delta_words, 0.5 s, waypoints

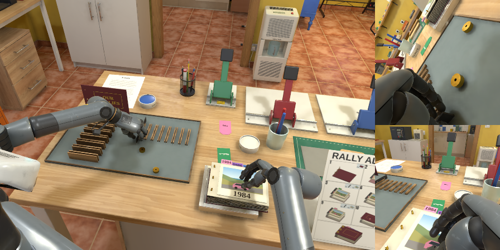R 205 735 578, -57 82 9, 16 1 99, 13, tips 17 32 124, 25 62 124, 6 61 124, -13 40 67. L -192 836 882, 13 94 32, -98 8 16, 14, tips 16 -32 124, 25 -62 125, 6 -62 125, -13 -40 66. Base. Camera 870, 2 65 76, 100 -3 0

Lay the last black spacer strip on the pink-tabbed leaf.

R right 0 open 1t500500500i500500500m500501500r500500500 L down 4 away 2 tipaway 0 close 9t500495500i499506500m500506500r500500500 B500500500
